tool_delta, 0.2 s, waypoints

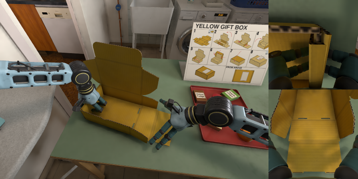R 93 457 246, -67 71 23, 32 0 95, 112, tips 19 -95 113, 19 94 113, -19 93 114, -19 -95 113. L -192 497 335, 0 100 0, -95 0 31, 4, tips 19 11 106, 19 -9 106, -19 -10 106, -19 10 106. Base. Head 2 47. Camera 492, 0 73 68, 100 0 0

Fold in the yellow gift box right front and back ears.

R511499519500500500500t500501500i500501500m500501499 L500501503500500500496t500495496i500510491m500511491r500489490 B500500500
